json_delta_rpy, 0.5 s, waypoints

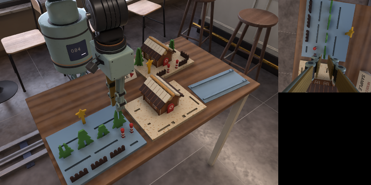R 809 -94 157, -1 0 -100, -100 -2 1, 22. Base. Camera 1289 -323 723, -59 40 -70, 57 82 -1

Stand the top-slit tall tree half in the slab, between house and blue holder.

{"arm": {"position": {"x": 0.1, "y": -2.2, "z": -56.8}, "rotation": {"roll": -0.2, "pitch": -0.4, "yaw": 0.0}}}
